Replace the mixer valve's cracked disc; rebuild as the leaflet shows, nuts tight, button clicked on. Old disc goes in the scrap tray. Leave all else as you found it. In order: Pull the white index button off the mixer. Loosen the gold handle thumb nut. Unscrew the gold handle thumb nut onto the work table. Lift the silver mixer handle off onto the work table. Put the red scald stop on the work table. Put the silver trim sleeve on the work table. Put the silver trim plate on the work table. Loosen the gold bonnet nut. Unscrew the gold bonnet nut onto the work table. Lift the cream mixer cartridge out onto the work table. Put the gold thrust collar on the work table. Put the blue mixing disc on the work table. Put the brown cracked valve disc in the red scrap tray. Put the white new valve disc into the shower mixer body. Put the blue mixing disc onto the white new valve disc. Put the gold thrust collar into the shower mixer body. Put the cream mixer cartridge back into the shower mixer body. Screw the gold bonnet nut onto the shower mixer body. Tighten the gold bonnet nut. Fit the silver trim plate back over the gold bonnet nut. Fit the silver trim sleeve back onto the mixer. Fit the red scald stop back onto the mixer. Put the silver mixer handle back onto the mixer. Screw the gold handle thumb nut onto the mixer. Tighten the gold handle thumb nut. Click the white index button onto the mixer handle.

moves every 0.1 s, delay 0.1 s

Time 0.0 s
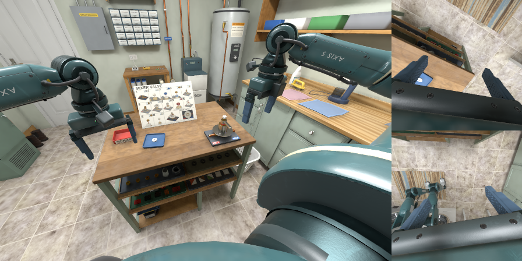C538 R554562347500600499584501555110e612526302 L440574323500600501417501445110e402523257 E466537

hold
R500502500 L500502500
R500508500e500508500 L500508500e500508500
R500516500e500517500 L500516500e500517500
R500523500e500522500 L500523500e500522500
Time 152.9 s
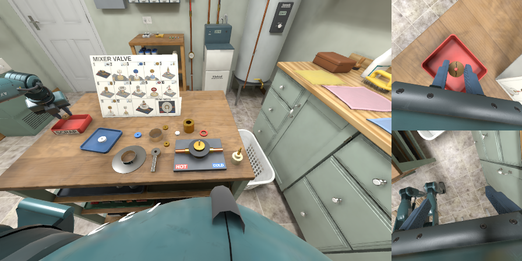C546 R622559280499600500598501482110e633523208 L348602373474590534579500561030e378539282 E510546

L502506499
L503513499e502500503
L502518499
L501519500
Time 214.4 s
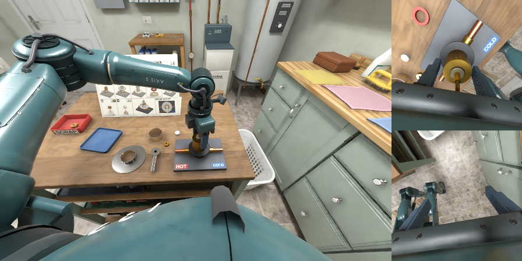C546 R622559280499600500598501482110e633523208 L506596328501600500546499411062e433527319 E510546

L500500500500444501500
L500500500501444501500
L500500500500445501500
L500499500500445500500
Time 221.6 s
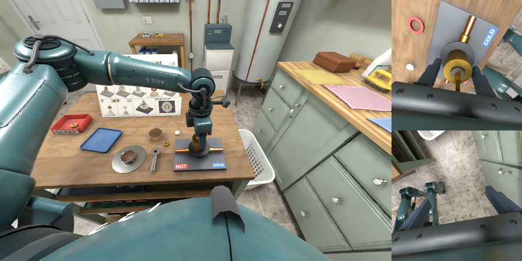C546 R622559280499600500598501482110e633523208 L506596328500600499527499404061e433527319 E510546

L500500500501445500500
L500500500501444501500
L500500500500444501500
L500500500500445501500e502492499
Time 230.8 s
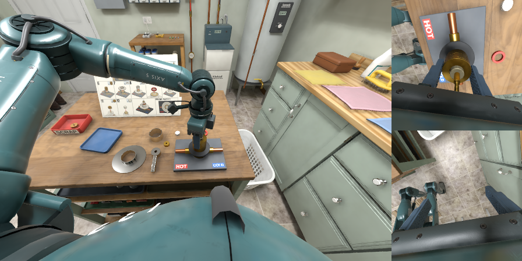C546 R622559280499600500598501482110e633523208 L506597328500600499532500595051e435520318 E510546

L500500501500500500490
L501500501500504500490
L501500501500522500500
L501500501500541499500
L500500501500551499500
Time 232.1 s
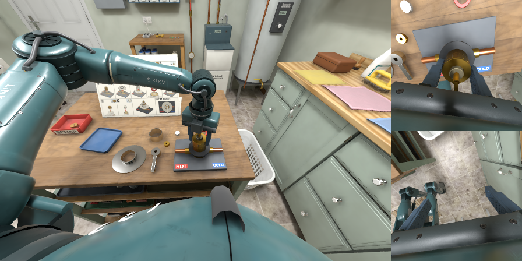C546 R622559280499600500598501482110e633523208 L506597328499600500590501457051e434526319 E510546

L501500501499552498500
L501500501499552498500e497503500
L501500501499552498500
L500500501499552498500
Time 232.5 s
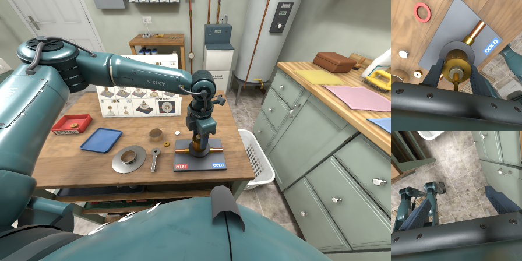C546 R622559280499600500598501482110e633523208 L506597328499600501533501406051e433528319 E510546

L500500501498552499500
L500500501498553499500
L500500501498553499500
L500500501499553500500e499501500
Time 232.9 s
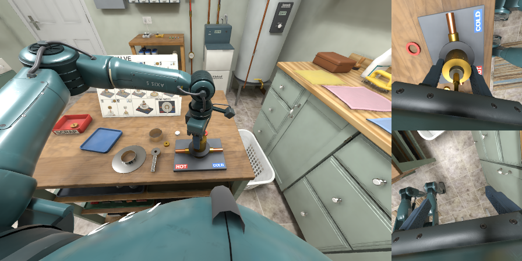C546 R622559280499600500598501482110e633523208 L506597328500600501457501410051e432530320 E510546

L500500501499549500500
L501500501499532500500
hold
L501500501500505500500
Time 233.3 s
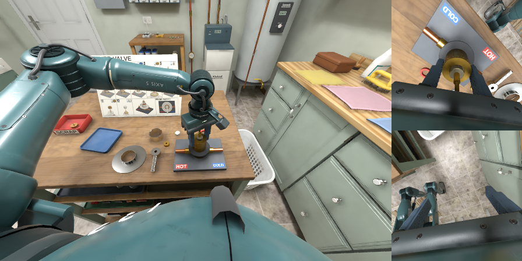C546 R622559280499600500598501482110e633523208 L506597328501600500412500452052e432531320 E510546

hold
hold
L501500501500502500517
hold
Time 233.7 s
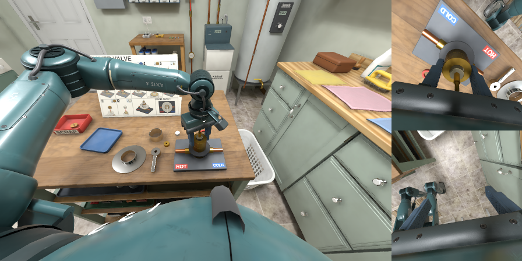C546 R622559280499600500598501482110e633523208 L506597328501600500411500455051e432531320 E510546

L500500500500501501500
hold
L500500500
hold
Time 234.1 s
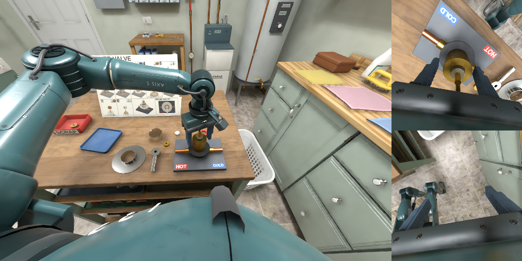C546 R622559280499600500598501482110e633523208 L506597328500600500410500456068e432531320 E510546

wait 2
L500487500
L499473500500500499508
L497461499498499498500
L492456499495499498500
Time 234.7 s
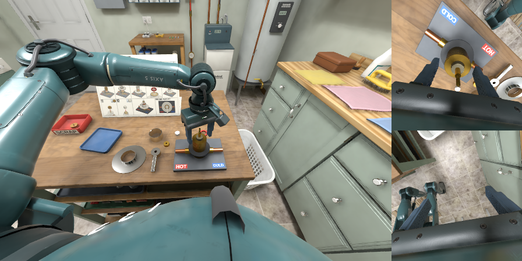C546 R622559280499600500598501482110e633523208 L506593328500600500410500456068e431528319 E510546

L479462498494499498500
L466475497494499497500
L457494497494499497500
L454512497494498497500e456511483
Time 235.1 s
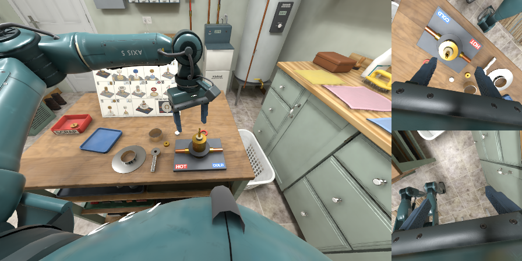C546 R622559280499600500598501482110e633523208 L497575327505600492411501455076e421524316 E510546

L454523496494498497500
L456527496494499497500
L457529496494499498500
L458529496494499498500
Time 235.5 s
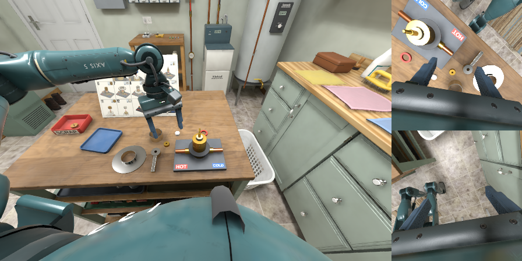C546 R622559280499600500598501482110e633523208 L477584326510598484412501453076e402531307 E510546

L458529497494499497500
L458529497494499497500
L457528497494498497500
L456526497495498497500
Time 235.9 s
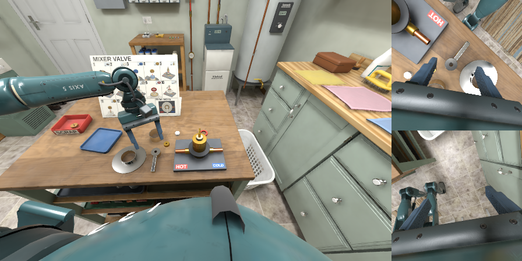C546 R622559280499600500598501482110e633523208 L459596325514596475413500451076e389539296 E510546

L457522497495499497500e482505477
L461518497494499497500e487502481
L471511498494499497500
L481506498495499498500
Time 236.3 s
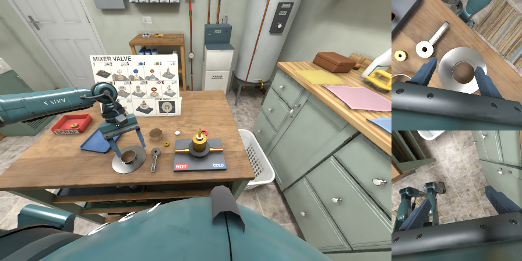C546 R622559280499600500598501482110e633523208 L440606324520593468414501449076e381541286 E510546

L491502499497499499500
hold
hold
hold
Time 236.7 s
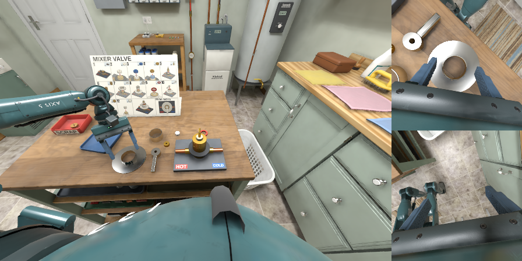C546 R622559280499600500598501482110e633523208 L435608323522590463415500448076e380542284 E510546

L500513500
L500524501501500500500
L500520501
L500509500
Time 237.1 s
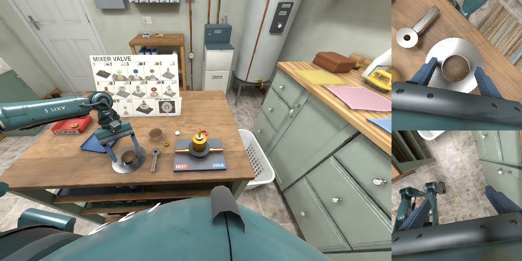C546 R622559280499600500598501482110e633523208 L435614323522591464415500448076e380543285 E510546

L500503500
hold
hold
L500500500500500500460
L500500499500500500460
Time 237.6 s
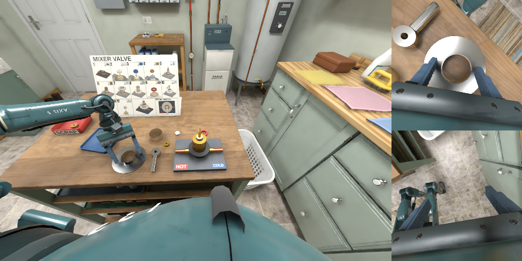C546 R622559280499600500598501482110e633523208 L435616323522591464414500448076e380544285 E510546

L500500500500500500460
L499500500500500500460
L500500500500500500490
L500500500500500500490
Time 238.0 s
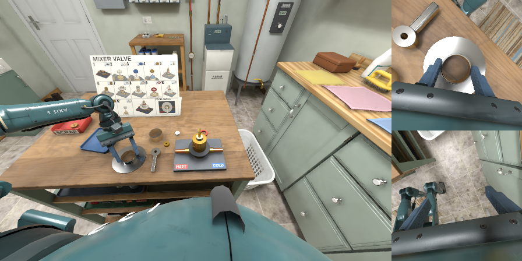C546 R622559280499600500598501482110e633523208 L435616323522591464414500448058e380544285 E510546

L500500500500500500490
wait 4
L500496500
L501490500
L507476501
L514463501
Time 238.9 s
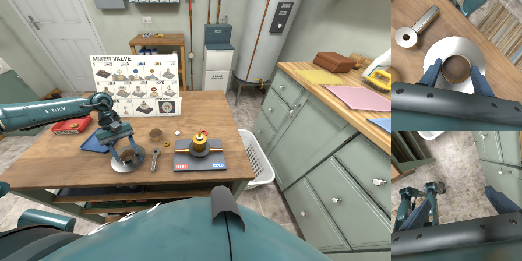C546 R622559280499600500598501482110e633523208 L436613323522591464415500448058e380544285 E510546

L524458502
L532460502
L538463502e516486521
Re499497499 L541466502
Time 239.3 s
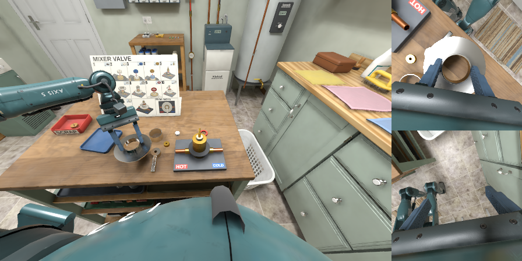C546 R622559280499600500598501482110e633523208 L445597324522591464415500448058e382540288 E510546

L543468503500500500500
L545471503
L546474503
L547475503
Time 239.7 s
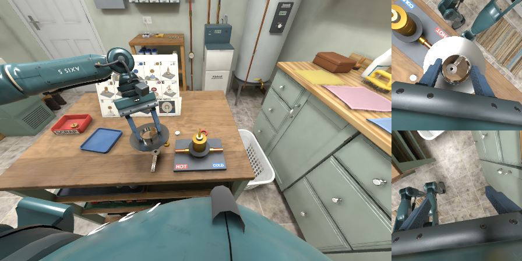C546 R622559280499600500598501482110e633523208 L464583325522591464414500448058e392534299 E510546

L547477503
L548479503
L550482503
L551487503e542488519
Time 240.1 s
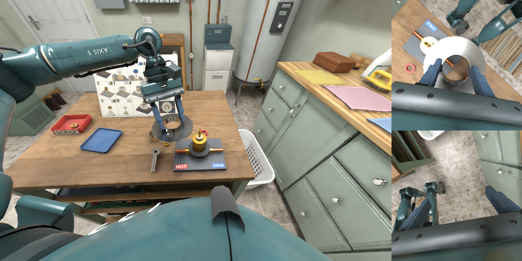C546 R622559280499600500598501482110e633523208 L487572326522591464414500448058e407530310 E510546

L547499503
L540511502
L523524501
L507532501
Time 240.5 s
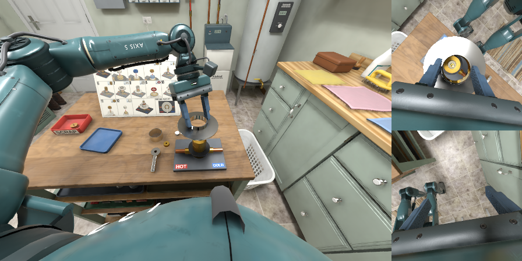C546 R622559280499600500598501482110e633523208 L506573327522591464414500448058e424527317 E510546

L500532500
L499526500
L499515500
hold
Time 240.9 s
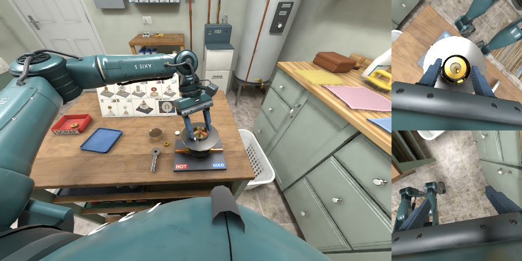C546 R622559280499600500598501482110e633522208 L507586327522591464414500448058e425534318 E510546

hold
hold
L499503500
L499506500500500501500
L499510500
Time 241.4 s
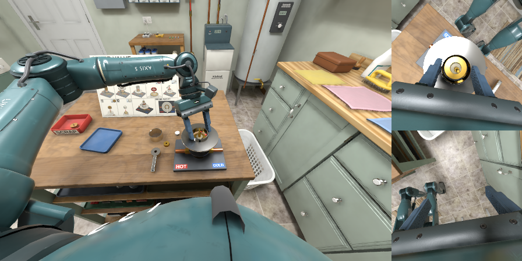C546 R622559280499600500598501482110e633522208 L507587327522591464414500448058e425534318 E510546

L500511500
L500507500
L500502500
hold
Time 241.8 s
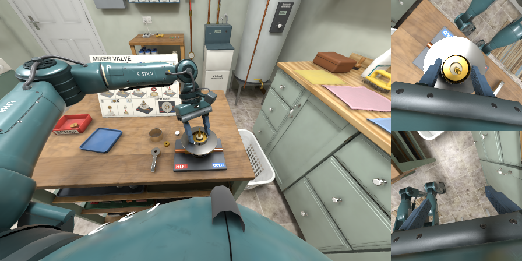C546 R622559280499600500598501482110e633523208 L506591327521591464414500448058e425536319 E510546

hold
L500509500
L500518500e500504500
L500522500
L500519500
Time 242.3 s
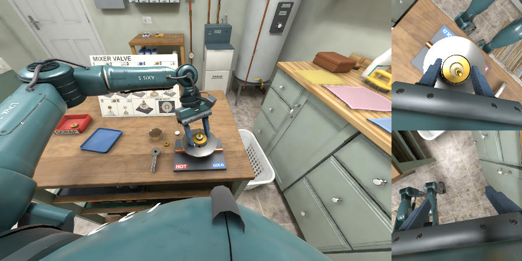C546 R622559280499600500598501482110e633522208 L506595327521591464414499448058e425537319 E510546

L500515500
L500509500
hold
hold
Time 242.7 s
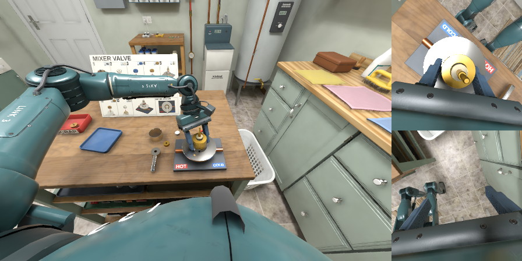C546 R622559280499600500598501482110e633522208 L506601327522591464414500448058e426540319 E510546

hold
L499500500500500500519
hold
hold
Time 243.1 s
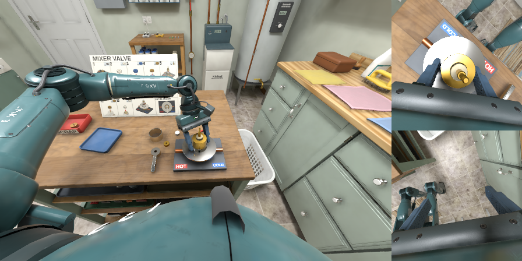C546 R622559280499600500598501482110e633522208 L506601327522591464414500448068e425540319 E510546

hold
hold
hold
L500492500
L500482501
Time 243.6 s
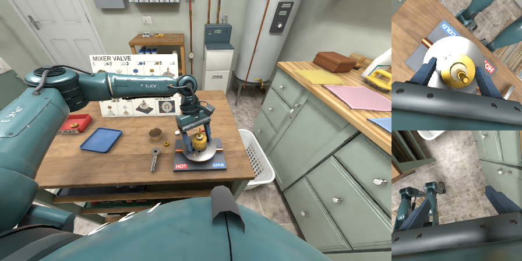C546 R622559280499600500598501482110e633522208 L506601327522591464414500448077e425540319 E510546

L499466501502501501500
L498453501503501502500
L497446502504502503500
L495446504504502503500e501469496
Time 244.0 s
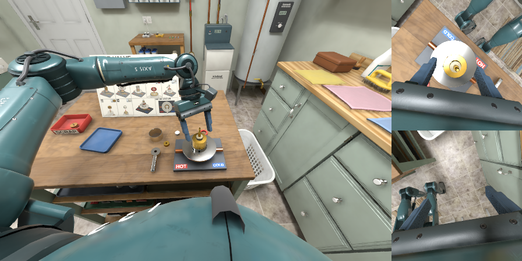C546 R622559280499600500598501482110e633522208 L505585327520592467414500449077e425534318 E510546

L492447505504502503500e501470495
L489448506504502502500e498472493
L483450509504502502500
L477454512504502502500
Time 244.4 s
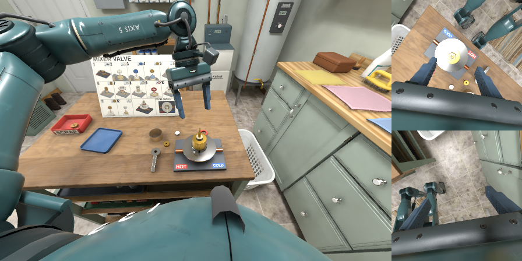C546 R622559280499600500598501482110e633523208 L501562330516595472412500452077e425521316 E510546

L467468516504502503500
L459484520504502503500
L458507521504502502500
L460526520504502502500
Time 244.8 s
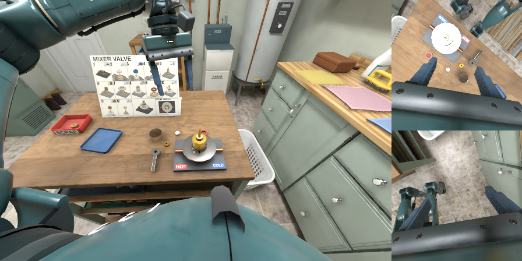C546 R622559280499600500598501482110e633523208 L486550337512597478411500454077e419516312 E510546

L465538518504502503500e477515493
L469543515504502503500e479516493
L473546513504502502500e481518494
L476548512504502502500
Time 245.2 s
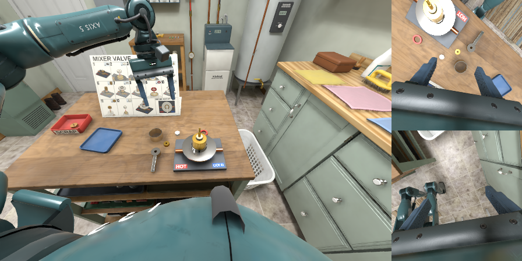C546 R622559280499600500598501482110e633523208 L471567345507598484410500457077e409522309 E510546

L478550512505501502500
L480550511505501502500
L482549509504502502500
L484545508504502502500
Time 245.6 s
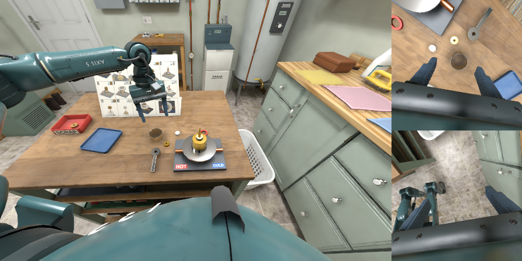C546 R622559280499600500598501482110e633523208 L462589350504599490409500459077e402531307 E510546

L489533506505502502500
L493520504505502502500
L495515503505502502500
L496513503504501502500e499500499
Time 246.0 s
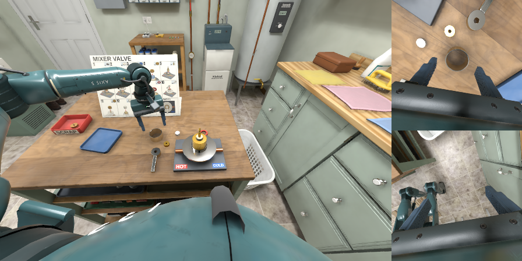C546 R622559280499600500598501482110e633523208 L458602352501600497408500462077e400537306 E510546

L498508502503501501500
hold
hold
hold
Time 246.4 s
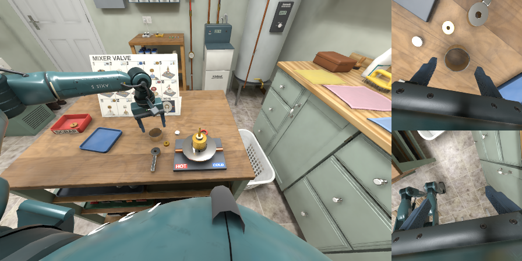C546 R622559280499600500598501482110e633522208 L457604353500600500407500463077e400536306 E510546

L500509499
L499518499
L499522499
L500520500
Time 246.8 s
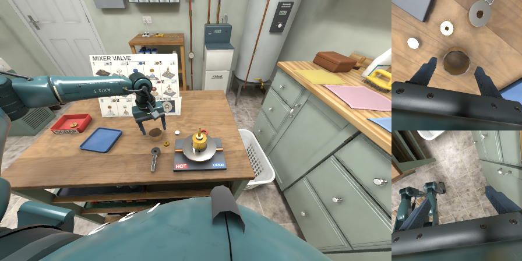C546 R622559280499600500598501482110e633522208 L457609353500600500407500463077e400538306 E510546

L501514500
L500507500
hold
hold
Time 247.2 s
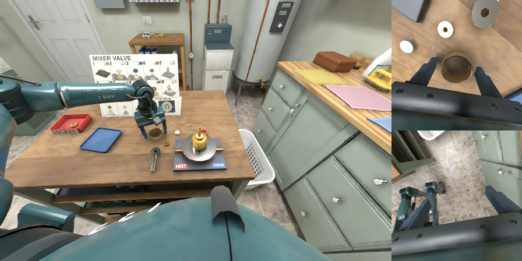C546 R622559280499600500598501482110e633522208 L457614353500600500407500463077e400541307 E510546

L500500500500499500460
L500500500500499500460
L500500500500500500460
L500500500500500500460
